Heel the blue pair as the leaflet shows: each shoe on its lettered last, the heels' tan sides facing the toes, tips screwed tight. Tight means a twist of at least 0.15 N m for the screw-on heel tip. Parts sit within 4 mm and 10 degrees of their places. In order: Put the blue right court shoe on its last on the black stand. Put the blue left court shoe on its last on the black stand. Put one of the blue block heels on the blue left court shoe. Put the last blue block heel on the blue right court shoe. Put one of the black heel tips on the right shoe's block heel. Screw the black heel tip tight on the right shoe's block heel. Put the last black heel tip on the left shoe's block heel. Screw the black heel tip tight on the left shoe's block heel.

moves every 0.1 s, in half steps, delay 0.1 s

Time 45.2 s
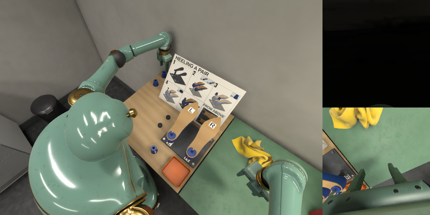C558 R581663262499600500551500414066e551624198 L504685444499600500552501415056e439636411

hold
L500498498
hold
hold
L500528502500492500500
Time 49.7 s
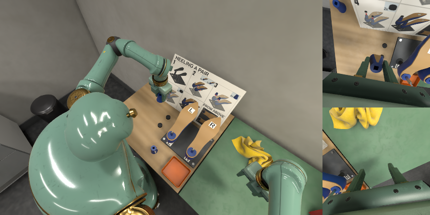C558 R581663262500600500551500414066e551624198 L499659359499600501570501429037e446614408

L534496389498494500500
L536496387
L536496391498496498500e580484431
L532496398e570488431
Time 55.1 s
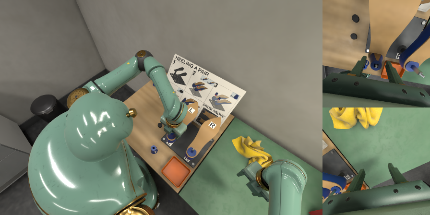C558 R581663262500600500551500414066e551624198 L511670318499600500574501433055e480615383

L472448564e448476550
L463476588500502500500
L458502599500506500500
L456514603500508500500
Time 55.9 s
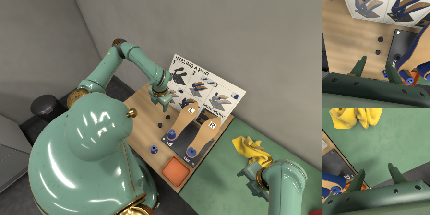C558 R581663262500600500551500414066e551624198 L496665354500600499569500428055e450616407

L463520607502510500500
L466524609502510502500
L472526611502508502500
L479528610502508500500
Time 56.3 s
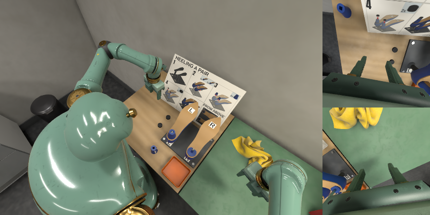C558 R581663262500600500551500414066e551624198 L490669374500600499564500423055e430623413

L483530609502508500500
L489532608502508500500
L495536609502508500500
L499538608502508500500
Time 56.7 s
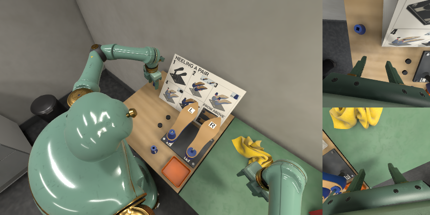C558 R581663262500600500551500414066e551624198 L487676400500600499559499419055e417629414

L502538605502506500500
L505534591502504500500
L505528575
L503516544504502499500
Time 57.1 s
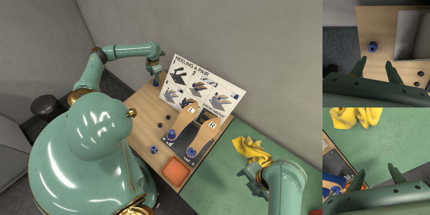C558 R581663262500600500551500414066e551624198 L488683420499600499556500417055e416633414

hold
hold
hold
L500500500500506500500
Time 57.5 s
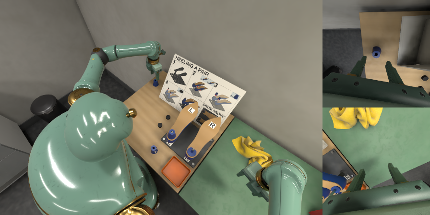C558 R581663262500600500551500414066e551624198 L488685424500600500555501417055e416634414

L500500500500514500500
L500498500500528500500
L500498500500540500500
L498500500500552500500
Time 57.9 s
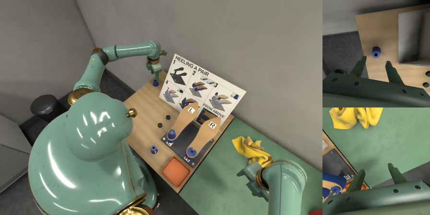C558 R581663262500600500551500414066e551624198 L488685424500600500542500409055e416634414

L500500500500558500500
L500498500500560500500
L500498500500560502500
L500498500502560502500
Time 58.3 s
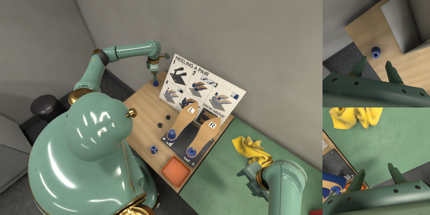C558 R581663262500600500551500414066e551624198 L488685424500600500507500400055e416636414

L500500500500560500500
L498500500500560500500
L498498502500560500500
L500498500500562500500
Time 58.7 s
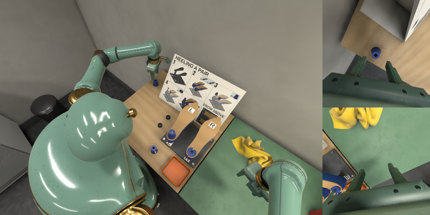C558 R581663262500600500551500414066e551624198 L488685424500600500458500409055e417637414

L500498500500560500500
L500498500502554500500
L498500500502546500500
L500500500500534500500
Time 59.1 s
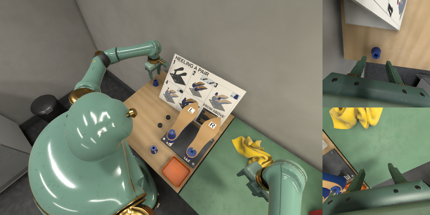C558 R581663262500600500551500414066e551624198 L488685424500600501424500435055e417639414

L500498500500520500500
L500498500500510500500
hold
hold
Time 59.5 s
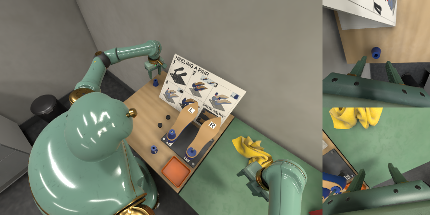C558 R581663262500600500551500414066e551624198 L488685424500600500416500446055e417639414

L498530500
L498558502
L497570503
L498562502
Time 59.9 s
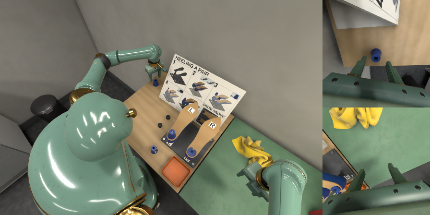C558 R581663262500600500551500414066e551624198 L488693425499600500416500446055e417642413

L498548498
L500530498e499520496
L500514500
hold
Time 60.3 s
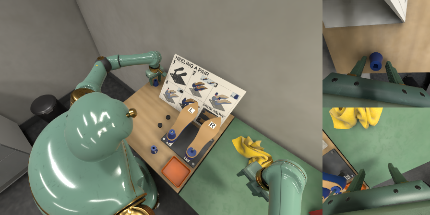C558 R581663262500600500551500414066e551624198 L488702425500600500416500446055e417647412

hold
L498498500500500500460
L498498500500500500460
L500498500500500500462
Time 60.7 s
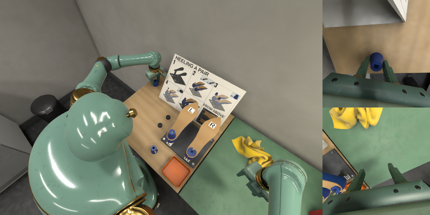C558 R581663262500600500551500414066e551624198 L488702425500600500416500446037e417647412

L500498500
hold
hold
L498476498
L496450489
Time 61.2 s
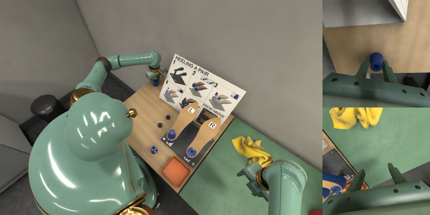C558 R581663262500600500551500414066e551624198 L488702425500600500416500446036e417647412

L493432464500502500500
L489428438500508500500
L486430421500512500500
L483432415498516502500
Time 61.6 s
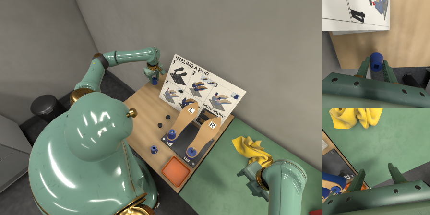C558 R581663262500600500551500414066e551624198 L486688416500600501414501449036e415642413

L482434412498522502500
L482434410500528502500
L487434409500530502500
L489436408498532502500
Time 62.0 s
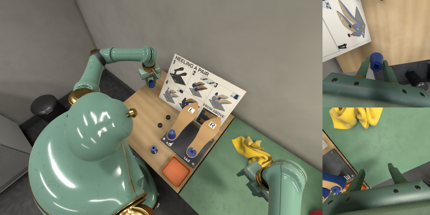C558 R581663262500600500551500414066e551624198 L483674398501600502407501464036e414636414

L496440405498532502500
L502446402498532502500
L513452401500532502500
L522458398500534502500e584452489
